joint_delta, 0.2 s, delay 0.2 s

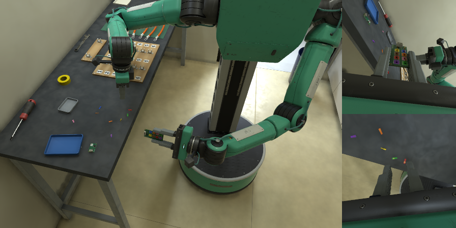R joints -44 58 50 137 -113 104 91, 303 -514 961, 10 -11 -99, -95 -31 -6, 26. L joints 38 -11 -54 68 -74 48 -17, 495 -348 962, -21 -98 -1, -49 10 87, 29. Torso joints 660. Camera 1005 -245 1679, -65 -7 -76, -10 99 0

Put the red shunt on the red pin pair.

R520453377439458454682500 L500500500500500500499471
